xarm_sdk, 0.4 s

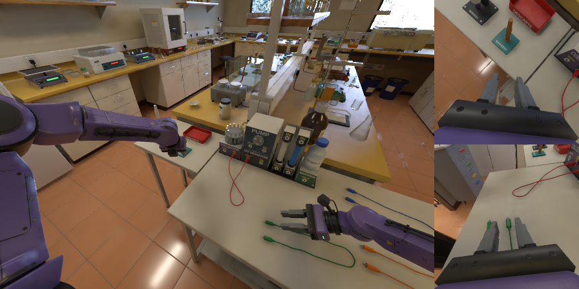R 444 -148 861, 8 86 -50, 100 -9 0, 36. L 609 314 935, 46 13 -88, 29 -96 0, 36. Base. Camera 133 20 1422, 75 18 -64, 24 -97 0
right.set_servo_cartesian([444.1, -148.4, 860.7, -179.9, -59.8, 84.9])
right.set_gripper_position(326)
left.set_servo_cartesian([609.2, 313.9, 935.3, 179.9, -28.5, 16.7])
left.set_gripper_position(329)
base.move(0.0, 0.0, 0.0)

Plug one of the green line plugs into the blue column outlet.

right.set_servo_cartesian([447.2, -117.0, 838.2, -180.0, -59.8, 84.9])
left.set_servo_cartesian([609.3, 313.6, 935.5, 179.9, -28.5, 16.7])
base.move(-0.1, 0.0, 0.0)
